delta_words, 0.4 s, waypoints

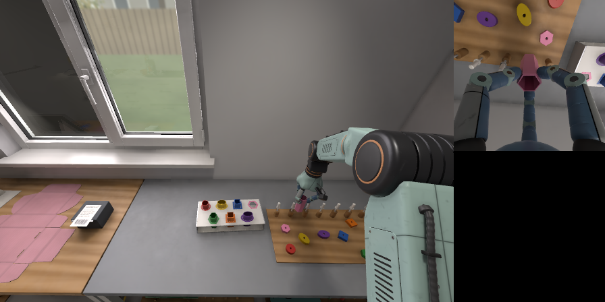R 329 604 486, -1 100 0, -92 -1 39, 27, tips 0 -22 146, 19 11 146, -19 11 146. Base. Camera 799, 0 58 81, 100 0 0

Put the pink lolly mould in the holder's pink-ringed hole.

R left 139 up 2 away 48 cw 3 close 15t500506498i490495496m510495496 B500500500
